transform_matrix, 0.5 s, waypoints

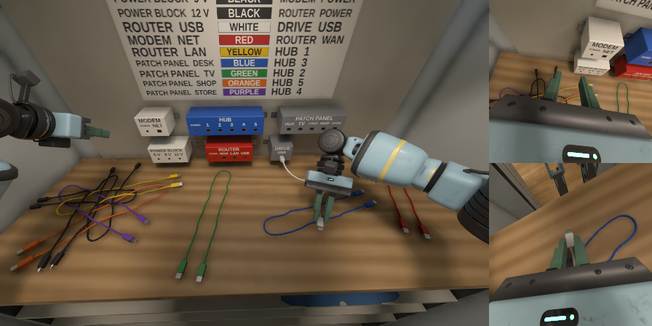R 457 -210 55, -66 20 -72, 28 96 1, 15. L 593 394 240, 77 -5 -64, -8 -100 -2, 34. Base. Head 0 40. Camera 186 0 480, 76 0 -64, 0 -100 0
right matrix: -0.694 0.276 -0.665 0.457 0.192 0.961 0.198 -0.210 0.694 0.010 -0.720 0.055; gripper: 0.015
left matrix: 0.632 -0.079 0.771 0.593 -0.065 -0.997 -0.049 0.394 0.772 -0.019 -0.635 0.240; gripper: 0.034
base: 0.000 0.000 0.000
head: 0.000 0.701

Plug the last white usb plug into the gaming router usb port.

right matrix: -0.578 0.724 -0.375 0.496 0.606 0.689 0.397 -0.168 0.546 0.002 -0.838 0.086; gripper: 0.000
